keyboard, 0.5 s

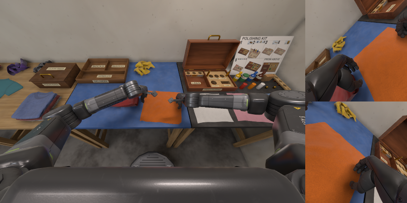R 183 609 401, 0 100 -1, 0 1 100, 33, tips 15 22 124, 21 71 125, 4 70 125, -12 71 121, -27 74 109. L -58 554 416, 0 100 -1, -21 -1 -98, 33, tips 15 -23 124, 21 -71 126, 4 -72 125, -13 -71 122, -28 -73 109. Base. Head 0 54. Camera 624, 0 82 58, 100 0 0

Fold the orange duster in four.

L> d13 f35 w2
